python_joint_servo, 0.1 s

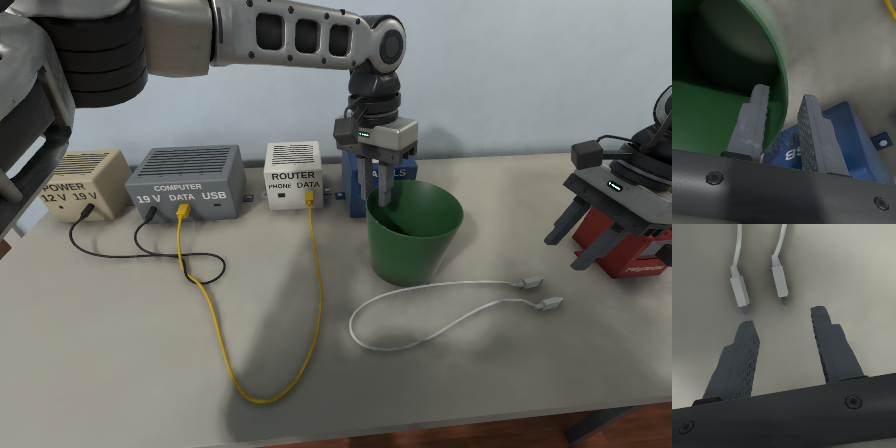R joints 106 44 -115 78 -61 79 -89, 502 -245 875, -11 23 -97, 90 44 0, 41. L joints 110 9 -118 62 126 -78 14, 533 40 908, -6 -11 -99, 49 86 -12, 24. Torso joints 315. Base. Head 12 41. Camera 123 18 1197, 74 16 -65, 21 -98 0
right.servo_j([1.854, 0.776, -2.006, 1.362, -1.059, 1.375, -1.553])
right.gripper.move(0.041)
left.servo_j([1.912, 0.158, -2.052, 1.077, 2.197, -1.355, 0.242])
left.gripper.move(0.024)
torso.move(0.315)
base.move(0.000, 0.000, 0.000)
head.move(0.211, 0.713)

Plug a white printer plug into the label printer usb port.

left.gripper.move(0.021)
